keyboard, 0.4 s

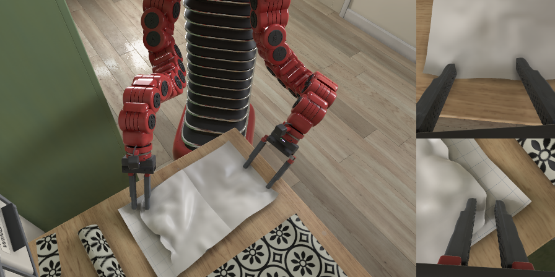R -180 761 310, -2 77 -64, -100 -1 3, 24. L 151 780 412, -55 66 -51, -68 0 74, 80. Camera 1595, 0 82 57, 100 0 0

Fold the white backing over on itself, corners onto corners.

R> f2 x14
